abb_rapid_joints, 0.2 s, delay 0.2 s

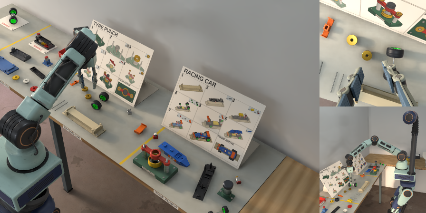R joints 4 60 48 79 -47 61 20, 573 237 108, 1 0 -100, 54 -84 1, 45. Torso joints 397. Base. Camera -517 -988 1414, 60 44 -67, 60 -80 2
MoveAbsJ [3.9,59.7,47.6,79.1,-47.0,61.4,19.6], vmax, fine, tool0;
g_MoveTo 45.2;
Set_torso [397.2];
Set_base [0.0,0.0,0.0];

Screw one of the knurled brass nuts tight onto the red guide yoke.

MoveAbsJ [1.0,66.9,47.0,74.1,-50.8,60.0,15.5], vmax, fine, tool0;
Set_base [0.0,-0.1,0.0];
